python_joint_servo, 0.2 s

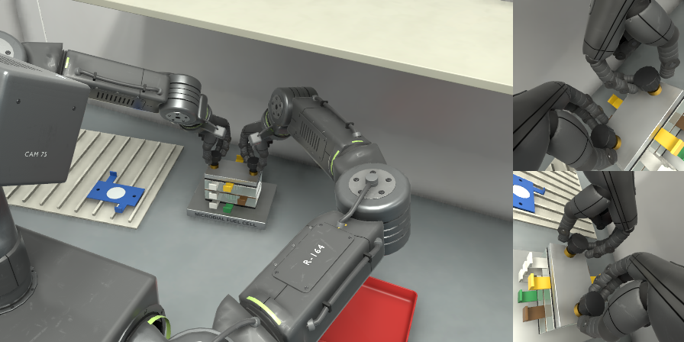R joints 100 25 -103 71 110 -50 -15, 630 -46 924, -1 -2 -100, 56 83 -2, 27, tips 15 19 104, 20 59 105, 5 59 105, -8 34 49, -18 34 44. L joints 114 18 -120 87 79 -54 70, 615 36 926, -1 1 -100, -99 10 1, 28, tips 10 -18 105, 20 -58 106, 5 -59 105, -8 -34 48, -18 -35 44. Torso joints 617. Base. Camera -169 -349 1575, 74 27 -62, 38 -92 4
right.servo_j([1.750, 0.433, -1.791, 1.240, 1.915, -0.873, -0.258])
right.gripper.move(0.027)
right.move_thumb(0.015, 0.019, 0.104)
right.move_index(0.020, 0.059, 0.105)
right.move_middle(0.005, 0.059, 0.105)
right.move_ring(-0.008, 0.034, 0.049)
right.move_little(-0.018, 0.034, 0.044)
left.servo_j([1.989, 0.320, -2.086, 1.519, 1.373, -0.936, 1.223])
left.gripper.move(0.028)
left.move_thumb(0.010, -0.018, 0.105)
left.move_index(0.020, -0.058, 0.106)
left.move_middle(0.005, -0.059, 0.105)
left.move_ring(-0.008, -0.034, 0.048)
left.move_little(-0.018, -0.035, 0.044)
torso.move(0.617)
base.move(0.000, 0.000, 0.000)

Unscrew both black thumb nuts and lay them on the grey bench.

right.servo_j([1.937, 0.396, -2.051, 1.440, 1.567, -0.753, 0.677])
right.move_thumb(0.015, 0.019, 0.105)
right.move_ring(-0.009, 0.034, 0.048)
right.move_little(-0.018, 0.033, 0.044)
left.servo_j([1.881, 0.449, -1.952, 1.468, 1.620, -0.757, 0.422])
left.gripper.move(0.030)
left.move_thumb(0.011, -0.019, 0.105)
left.move_index(0.020, -0.060, 0.106)
left.move_ring(-0.008, -0.033, 0.050)
left.move_little(-0.017, -0.034, 0.047)
base.move(0.000, 0.000, 0.001)
